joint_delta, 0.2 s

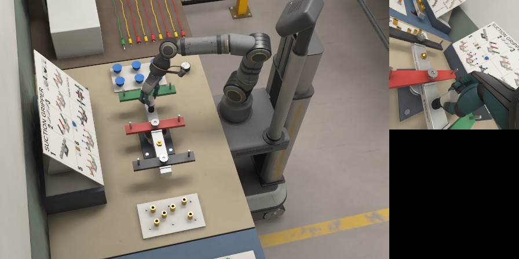R joints 38 -17 27 113 38 59 -55, 421 44 975, -1 1 -100, 85 53 0, 20, tips 12 22 104, 20 55 105, 5 55 105. Torso joints 390. Base. Camera 602 1211 2491, -17 -54 -82, -97 23 5

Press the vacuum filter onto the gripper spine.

R498495502512500487495485t502522493i499491497m500488495 B500500500
